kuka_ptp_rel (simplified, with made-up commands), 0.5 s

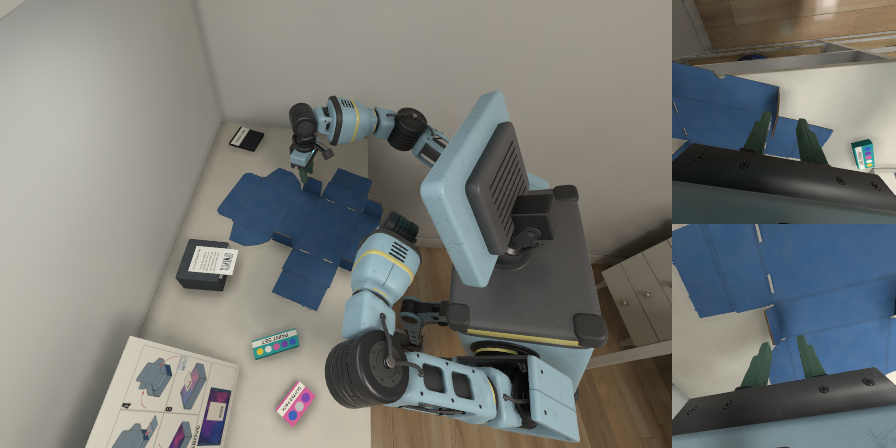R joints 132 27 -93 57 99 -100 35, 644 -247 100, -9 1 -100, 9 100 0, 36. L joints 150 16 -100 119 -79 77 -84, 395 8 103, 19 -2 -98, 9 100 0, 36. Torso joints 331. Base. Camera 447 406 863, 6 -55 -83, -96 -27 11

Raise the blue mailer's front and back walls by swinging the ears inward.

R: PTP_REL {A1 -4.27, A2 -1.84, A3 -0.10, A4 -6.03, A5 -0.44, A6 -0.02, A7 -3.71}
L: PTP_REL {A1 -2.20, A2 -3.55, A3 -4.63, A4 2.97, A5 -11.68, A6 -3.52, A7 7.91}
